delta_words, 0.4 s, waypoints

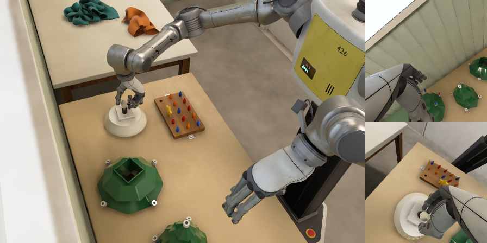R -170 951 928, -46 88 -13, 85 48 24, 31, tips 15 27 134, 26 75 135, 7 75 135, -11 44 71. L 184 617 350, 0 100 0, 91 0 41, 104, tips 9 10 133, 25 -112 135, 6 -113 135, -11 -113 131. Base. Camera 1059, 4 75 66, 100 -6 0

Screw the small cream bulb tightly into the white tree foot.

R away 2 ccw 29 close 1t500500500i500500500m500500500r500500499 L right 0 B500500500
